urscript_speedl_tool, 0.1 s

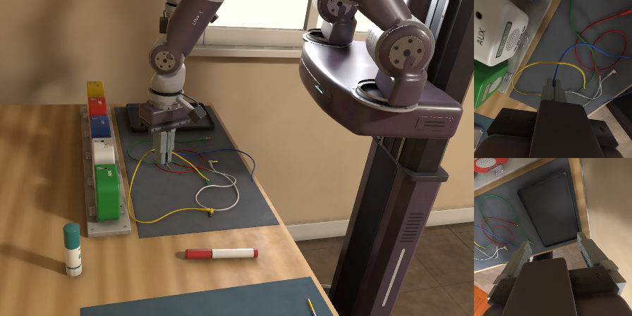R -115 430 1249, 0 100 0, -14 0 99, 94. L -100 520 899, 0 100 1, 76 0 65, 5. Camera 602, 6 49 87, 99 -11 0

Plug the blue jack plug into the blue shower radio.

speedl(in_tool([0.000, 0.000, 0.000, 0.00, 0.00, 0.00]), a=5) # right
rq_move(0) # right
speedl(in_tool([0.093, -0.004, -0.081, 0.39, 0.50, -0.30]), a=5) # left
rq_move(255) # left
